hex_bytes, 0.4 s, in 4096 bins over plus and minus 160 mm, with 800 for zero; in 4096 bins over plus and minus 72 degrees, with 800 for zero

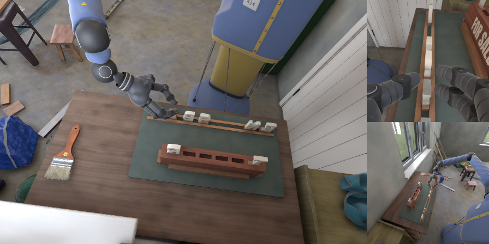R 9 628 382, 80 59 -10, -11 0 -99, 22, tips 0 -23 176, 15 21 178, -15 21 178. Base. Camera 736, 8 89 45, 100 -8 0

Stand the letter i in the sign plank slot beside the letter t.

6B98068FA800800800E9A80082C8018007CB8018007BF801800800800
